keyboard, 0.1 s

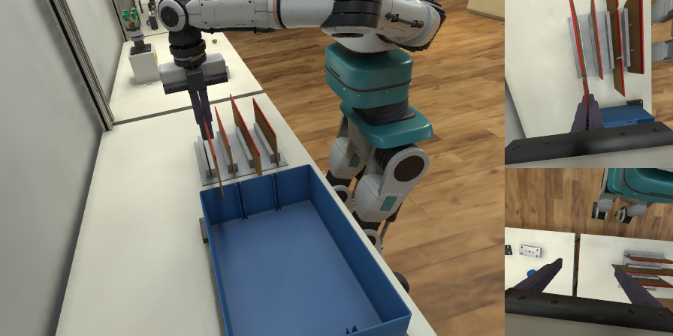R -81 269 1167, 0 100 0, 18 0 -98, 128. L -150 384 666, -1 100 0, 97 1 24, 2. Base. Camera 559, -7 59 80, 99 12 0

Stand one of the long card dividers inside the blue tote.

L> d9 f1 s23 x2
